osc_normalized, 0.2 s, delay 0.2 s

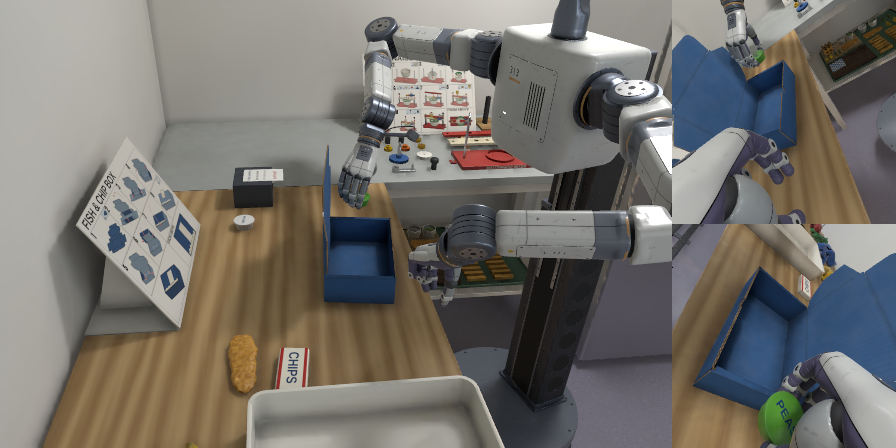R 433 -196 108, 11 -9 -99, 63 78 0, 45, tips 15 15 124, 20 74 125, 4 75 125, -12 68 121, -28 71 109. L 475 250 141, 0 0 -100, 2 100 0, 34, tips 15 -22 124, 23 -72 125, 6 -71 125, -10 -40 66, -22 -39 59. Base. Camera 977 963 797, -33 -79 -51, -93 38 1

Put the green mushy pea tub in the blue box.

[0.117, 0.176, -0.096, 0.001, 0.000, 0.071, 0.37, 0.000, 0.000, 0.000, 0.000, 0.000, 0.000, 0.000, 0.000, 0.000, 0.000, 0.000, 0.000, 0.000, 0.000, 0.000, 0.000, 0.000, 0.000, 0.000, 0.000, 0.000, 0.28, 0.000, 0.000, 0.000, 0.000, 0.000, 0.000, 0.000, 0.000, 0.000, 0.000, 0.000, 0.000, 0.000, 0.000, 0.000, 0.000, 0.000, 0.000]
